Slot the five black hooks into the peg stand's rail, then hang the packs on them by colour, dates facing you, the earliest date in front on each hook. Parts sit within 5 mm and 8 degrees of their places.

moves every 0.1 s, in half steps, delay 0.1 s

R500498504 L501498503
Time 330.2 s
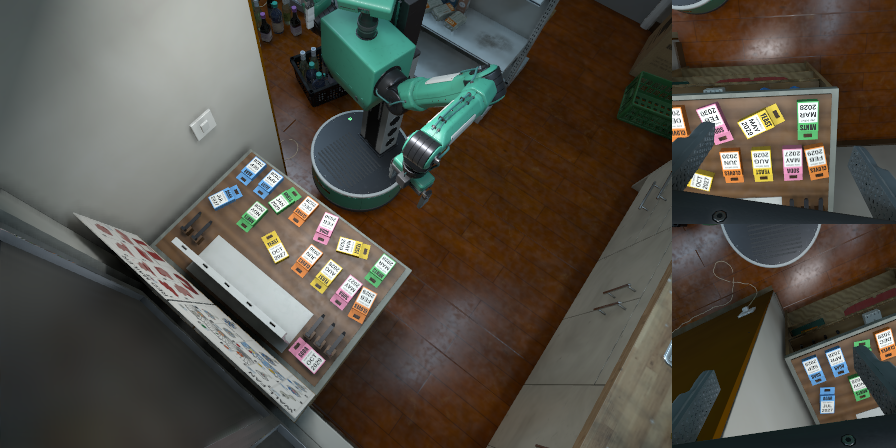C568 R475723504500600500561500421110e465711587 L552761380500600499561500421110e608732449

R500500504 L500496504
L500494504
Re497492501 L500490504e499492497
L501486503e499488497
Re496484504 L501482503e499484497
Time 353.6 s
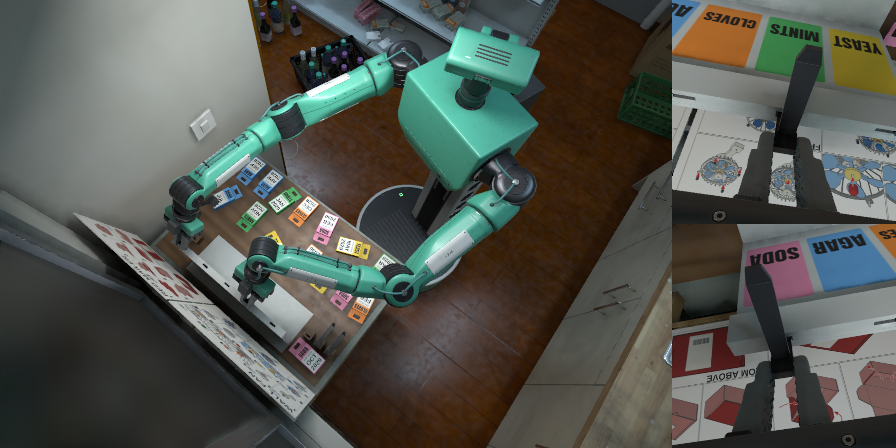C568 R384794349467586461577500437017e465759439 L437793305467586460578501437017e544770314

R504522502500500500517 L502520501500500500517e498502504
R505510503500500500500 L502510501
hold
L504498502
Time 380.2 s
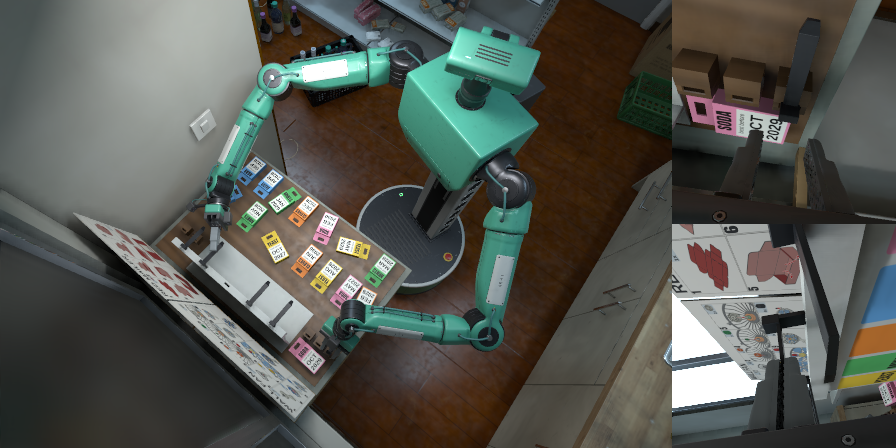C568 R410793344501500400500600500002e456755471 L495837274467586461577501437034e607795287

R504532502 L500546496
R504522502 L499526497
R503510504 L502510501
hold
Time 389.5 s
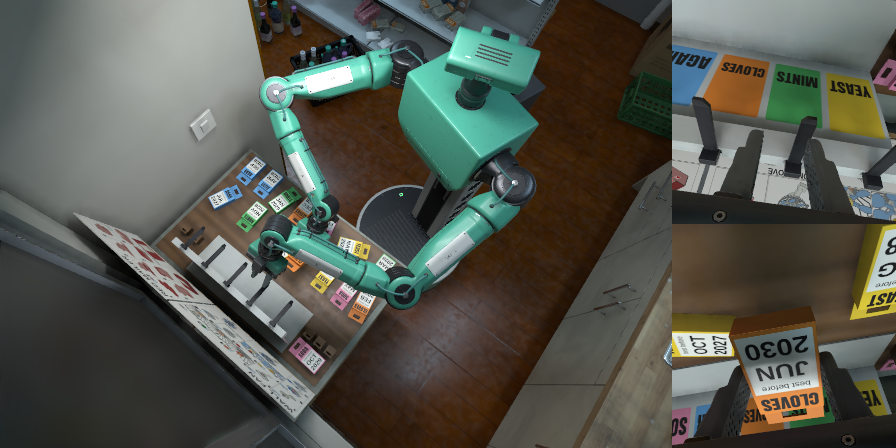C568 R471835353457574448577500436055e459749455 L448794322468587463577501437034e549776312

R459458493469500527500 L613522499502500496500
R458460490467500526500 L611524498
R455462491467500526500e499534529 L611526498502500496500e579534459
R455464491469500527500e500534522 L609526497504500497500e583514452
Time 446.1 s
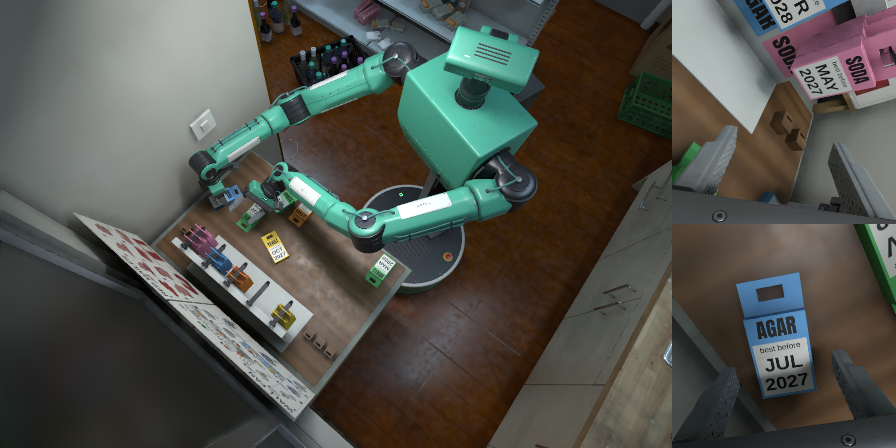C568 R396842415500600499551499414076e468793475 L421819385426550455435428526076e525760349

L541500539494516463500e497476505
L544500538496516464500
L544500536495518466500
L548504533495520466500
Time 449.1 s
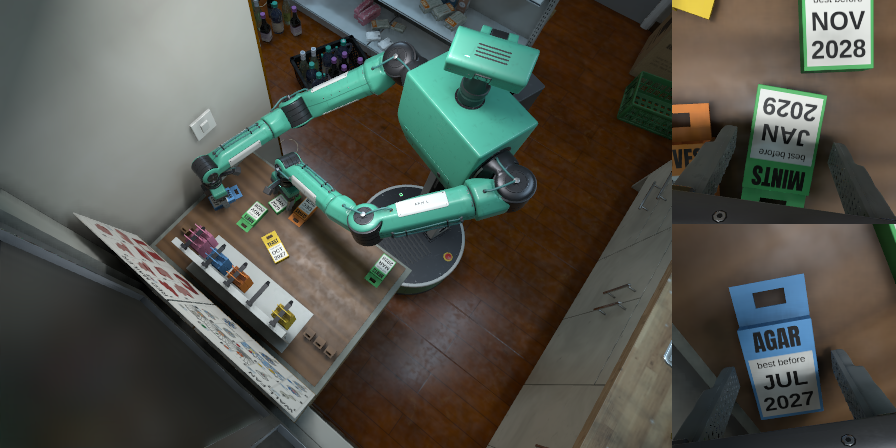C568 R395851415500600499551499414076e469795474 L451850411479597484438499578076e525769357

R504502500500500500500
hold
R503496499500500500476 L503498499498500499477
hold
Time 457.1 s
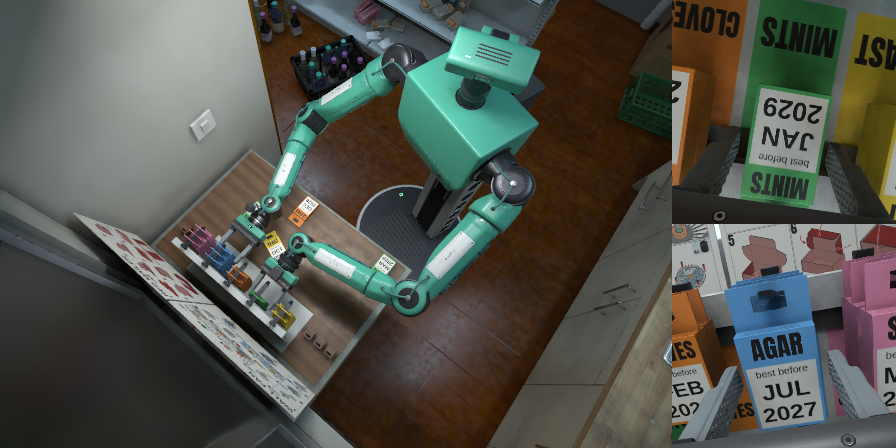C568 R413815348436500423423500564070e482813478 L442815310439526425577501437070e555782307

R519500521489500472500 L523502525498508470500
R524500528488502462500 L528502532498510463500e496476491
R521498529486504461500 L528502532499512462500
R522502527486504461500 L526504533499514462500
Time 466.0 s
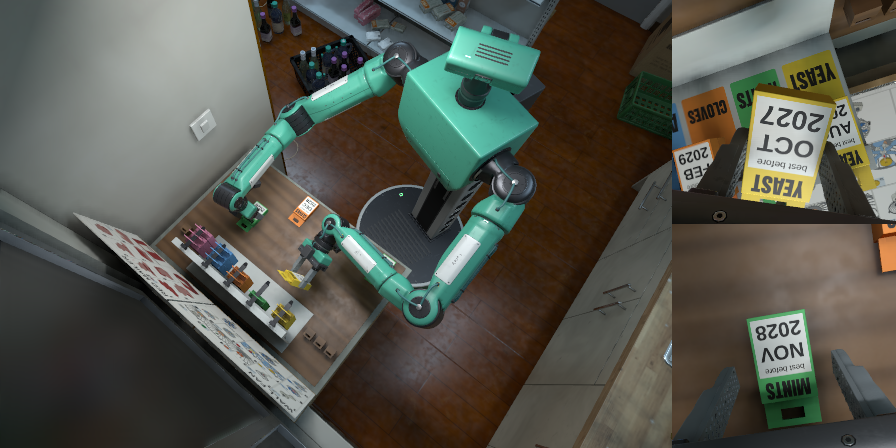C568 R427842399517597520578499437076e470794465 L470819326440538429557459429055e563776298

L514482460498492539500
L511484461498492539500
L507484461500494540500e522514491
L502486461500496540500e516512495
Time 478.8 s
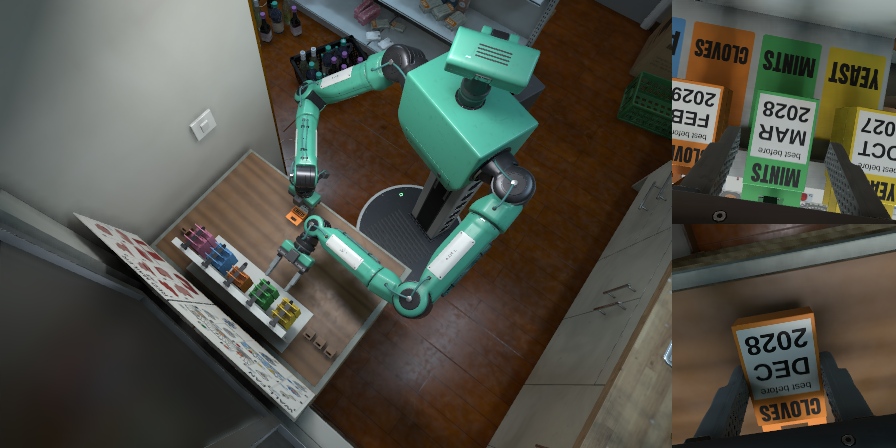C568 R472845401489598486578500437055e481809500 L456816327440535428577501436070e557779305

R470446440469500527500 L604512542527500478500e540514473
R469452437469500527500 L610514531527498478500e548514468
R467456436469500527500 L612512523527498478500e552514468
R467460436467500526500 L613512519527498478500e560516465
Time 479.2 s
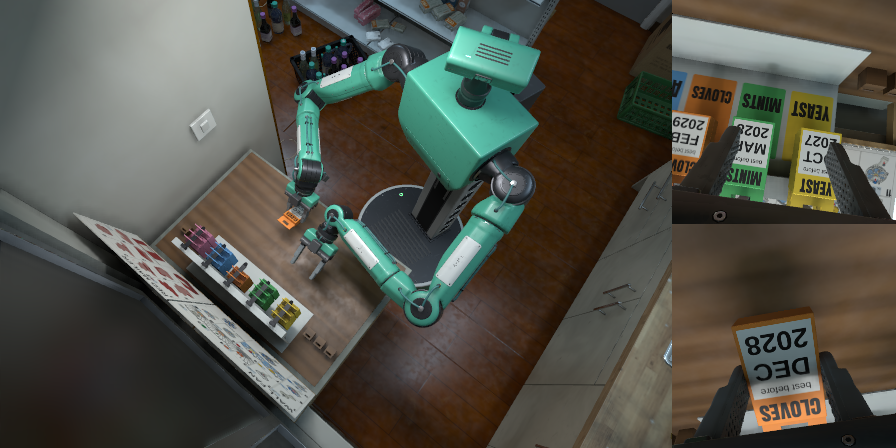C568 R466834389471589464578500437055e480808499 L477818336447556437577501436070e564782299

R466462434467500526500 L615512516527500478500e564514467
R465464433469500527500 L616512514527500478500e568510467
R465466433469500527500 L615512511528498476500e570510468
R464468434467500526500 L612512510528498476500e571508471
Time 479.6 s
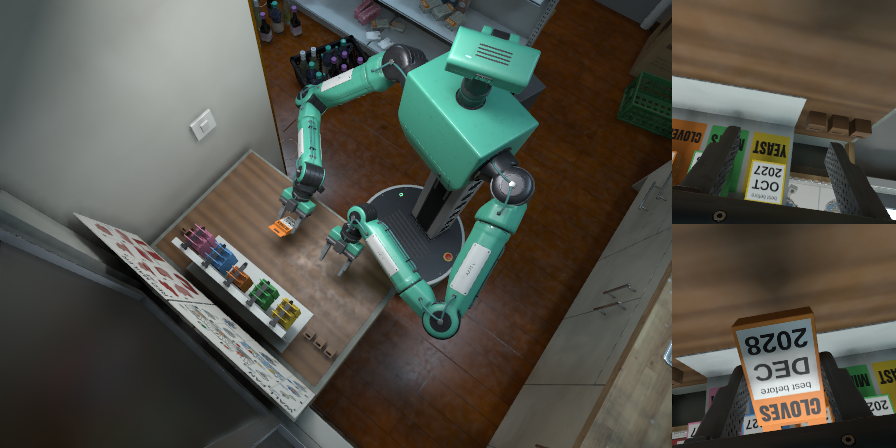C568 R458826375456572446578500437055e482811495 L500821340457575450577501436070e577784292

R464472434467500526500 L604512508527498478500e570504473
R464472434469500527500 L586508508522500482500
R464472434469500527500 L564504506515500488500
R461474435467500526500 L537502503
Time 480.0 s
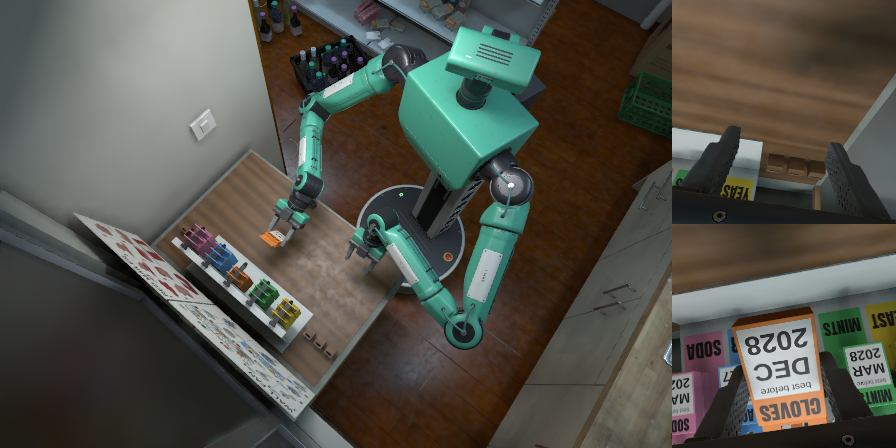C568 R450820361445549432578500437055e485815489 L521823341469588464577501436070e591785286

R460476437467500526500 L514500503
R459478439467502526500e539534446 L501500503501498498500
R461480440467502526500 L501500503
R465484446470500523500 L502498501500500500500
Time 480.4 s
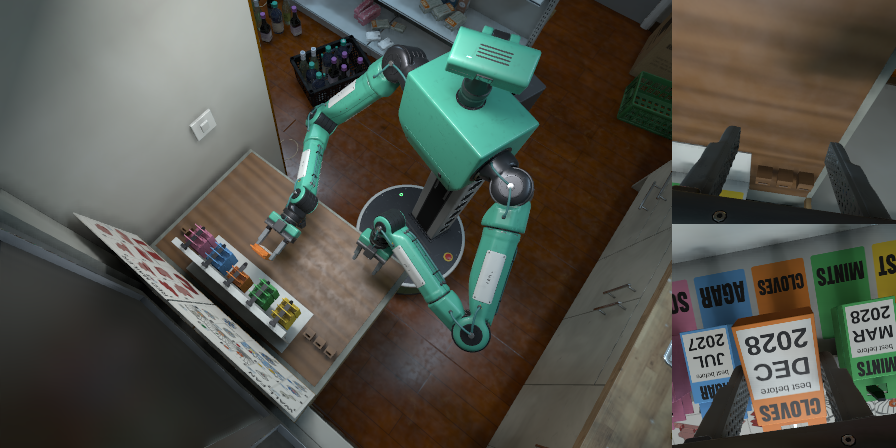C568 R441815348438521425577500437055e491822480 L525824342472590467577501437070e595785285

R473490457477500520500
R485494477487500512500
hold
hold
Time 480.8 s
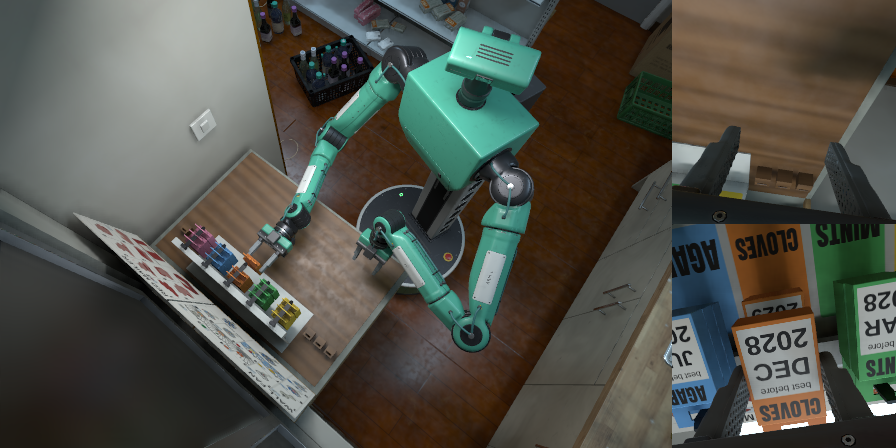C568 R435813339437500423577501437055e501828468 L525824341472590467577501437070e595785285

R500500504
hold
hold
L499498502
R500498504
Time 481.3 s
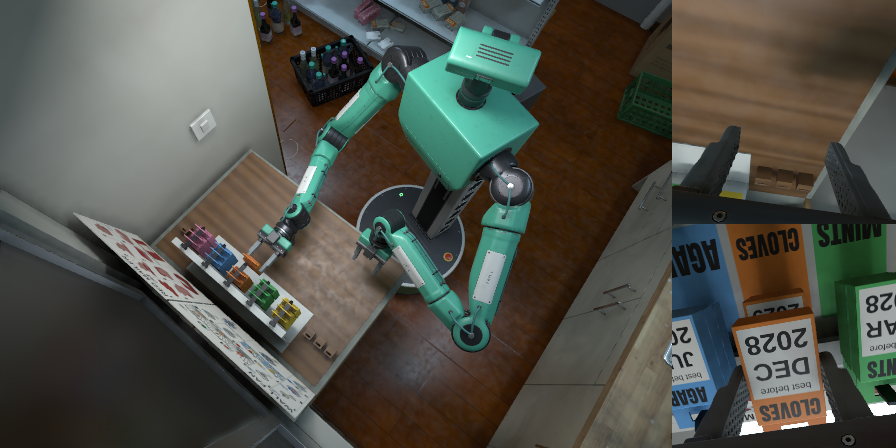C568 R435813339437500423577501437055e501828468 L525824341472590467577501437070e595785285

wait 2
L501498503
hold
R497496496
R489496486
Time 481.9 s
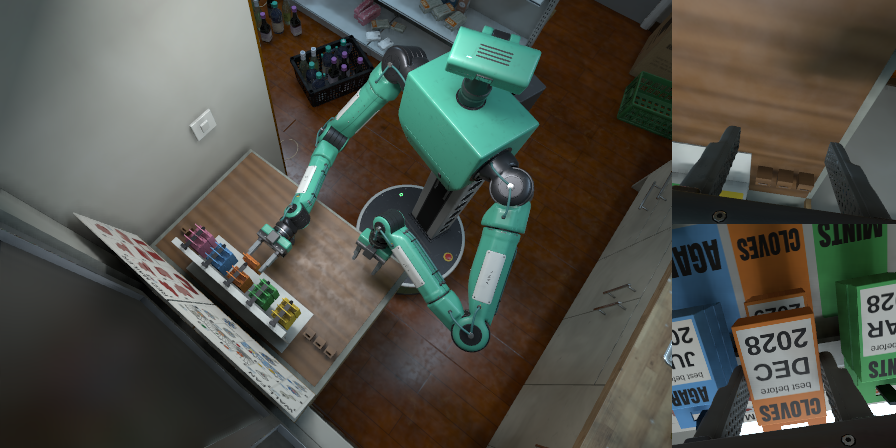C568 R435813339436500423577501436055e501828468 L525824341472590467577501437070e594785285

R484498478497500501500
R482500478
R488504485
R495506493
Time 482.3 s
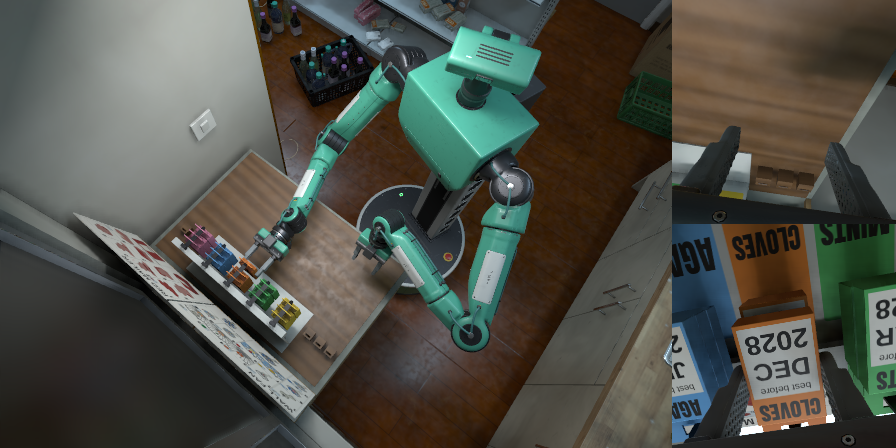C568 R432813335436499423577500436055e501828463 L525824341472590467577501437070e594785285

R498506499500500500515
hold
hold
R501498503
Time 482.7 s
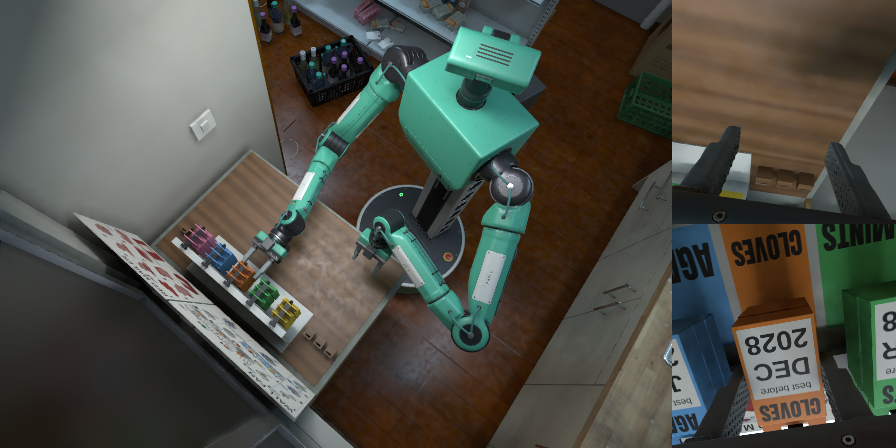C568 R431815334437499423577500437055e502828462 L525824341472590467577501437070e594785285

hold
hold
R511498514
R528498534e502508535
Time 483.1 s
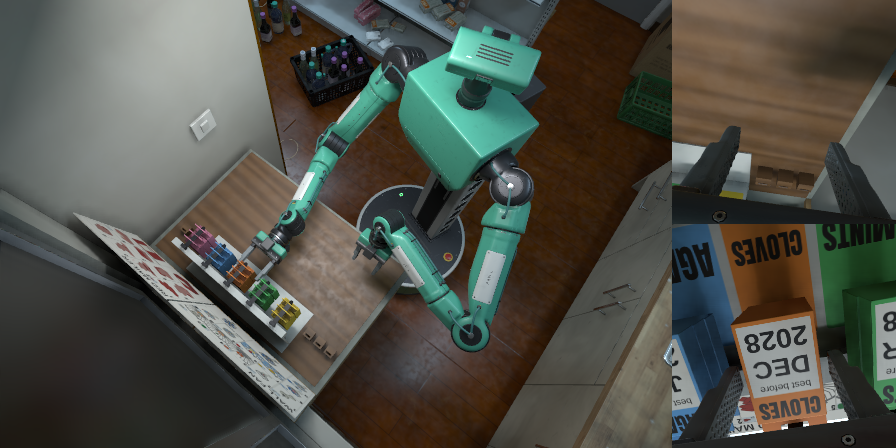C568 R431815334437499423577500437070e502828462 L525824341472590467577501437070e594785285

R546498559
R559496577
R567498585
R566498583e530520582
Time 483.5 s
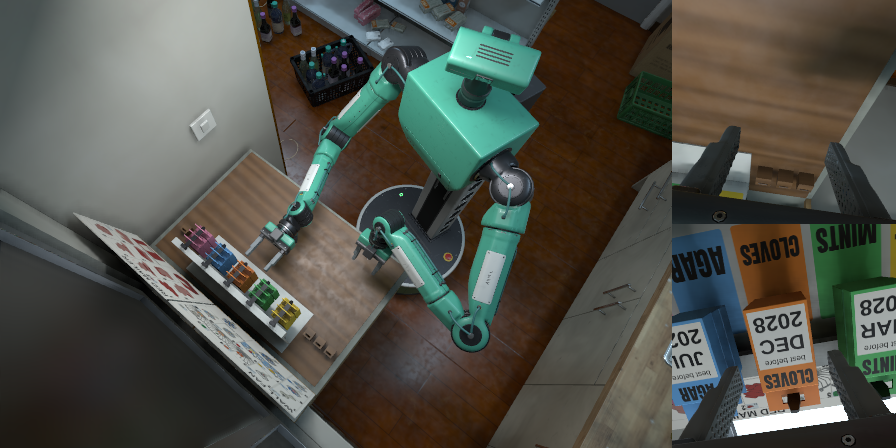C568 R439814344437499423577500437070e505831473 L525824341472590467577501437070e594785285

R556498571e527514570
R544498554e525508553
R528498537
hold
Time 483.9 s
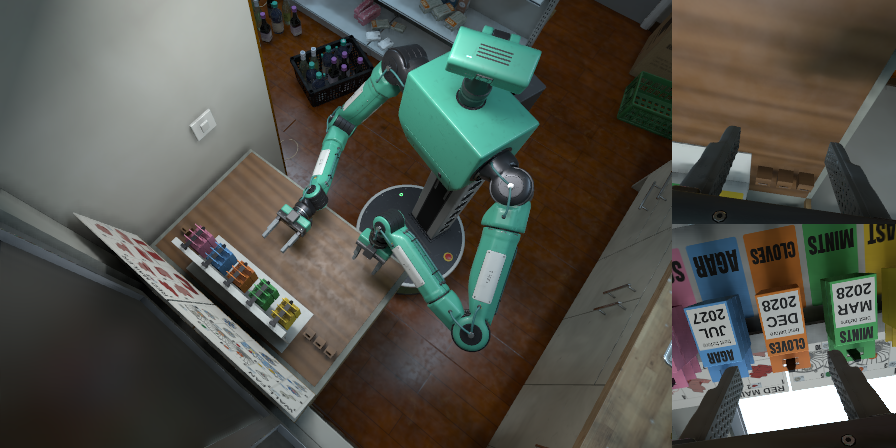C568 R451814359437500423577500437070e511834489 L525824342472590467577501437070e594785285

R504498504
hold
R502498501
hold
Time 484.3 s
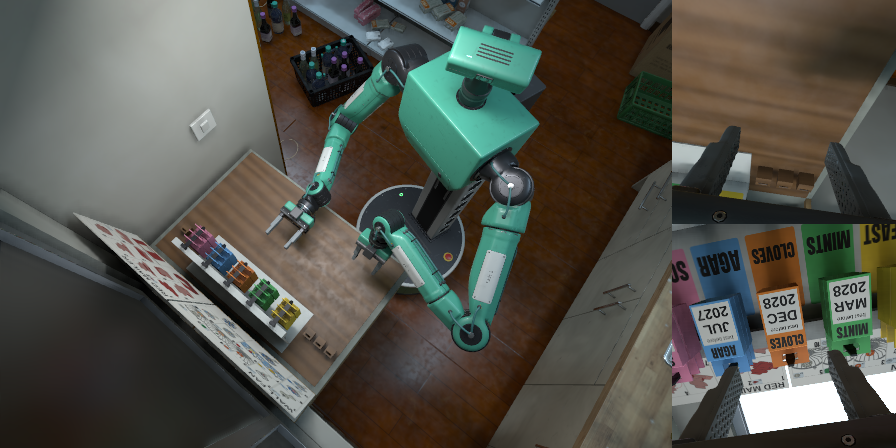C568 R452814360437499423577500437070e512834491 L525824341472590467577501437070e594785285

hold
hold
hold
hold
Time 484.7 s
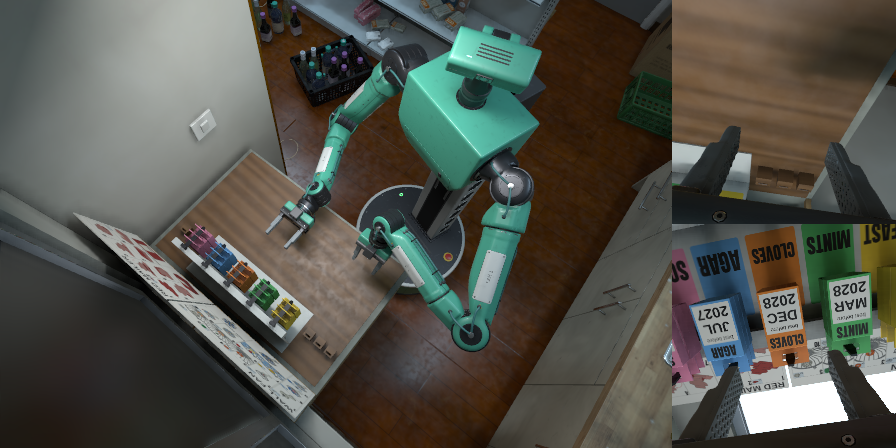C568 R452814360437499423577500437070e512834491 L525824342472590467577501437070e594785285

hold
hold
hold
hold
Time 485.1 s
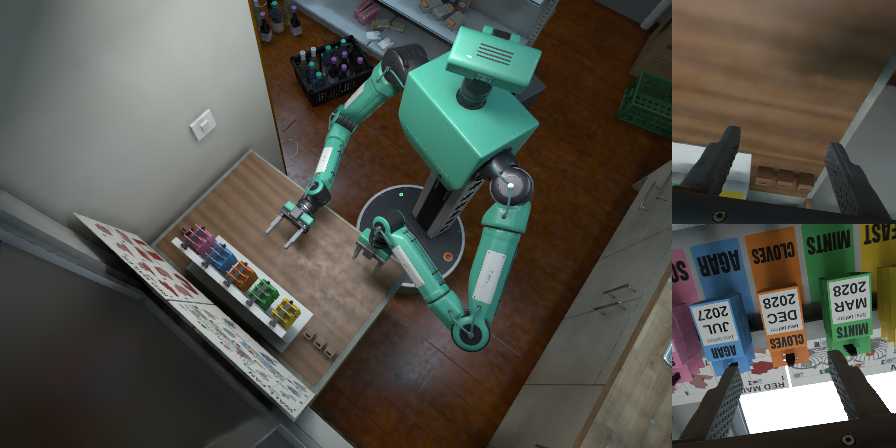C568 R452814360437499423577500437070e512834491 L525824342472590467577501437070e594785285

done
